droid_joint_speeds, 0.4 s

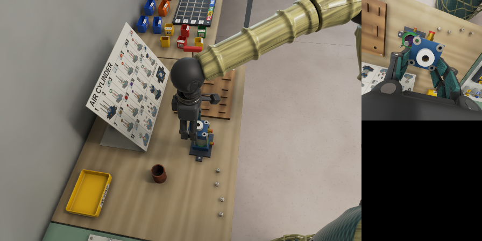R joints 147 32 49 106 -46 -77 31, 655 -121 197, 0 1 -100, -34 94 1, 60. Torso joints 453. Base. Camera 403 276 921, 33 -46 -83, -86 -51 -7

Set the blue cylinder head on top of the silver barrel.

[0.00, 0.13, -0.11, 0.01, -0.09, 0.00, -0.12, 0.55, -0.003, 0.000, 0.000, 0.000]
